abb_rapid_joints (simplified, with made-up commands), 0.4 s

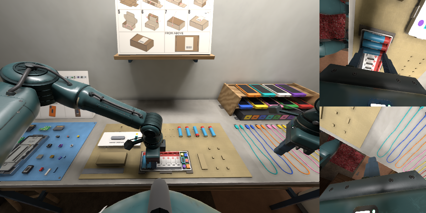R joints 109 96 -104 122 -89 95 -19, 317 -425 140, 0 0 -100, 72 -70 0, 0. L joints 101 16 -117 115 90 -64 7, 339 23 41, 0 0 -100, 100 1 0, 53. Torso joints 404. Base. Head 0 38. Camera 115 0 495, 79 0 -61, 0 -100 0
T_ROB_R: MoveAbsJ [108.8,95.7,-104.0,121.8,-89.1,95.2,-19.3], v10, fine, tool0;
T_ROB_R: g_MoveTo 0.0;
T_ROB_L: MoveAbsJ [101.2,15.5,-116.6,114.6,90.4,-64.0,7.1], v10, fine, tool0;
T_ROB_L: g_MoveTo 53.2;
Set_torso [404.2];
Set_base [0.0,0.0,0.0];
Set_head [0.0,37.9];

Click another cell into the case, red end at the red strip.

T_ROB_R: MoveAbsJ [108.8,95.3,-104.0,121.3,-89.0,95.2,-19.4], v10, fine, tool0;
T_ROB_L: MoveAbsJ [99.1,14.9,-118.0,113.3,88.4,-62.8,7.1], v30, fine, tool0;
Set_torso [402.8];
Set_head [0.1,37.8];
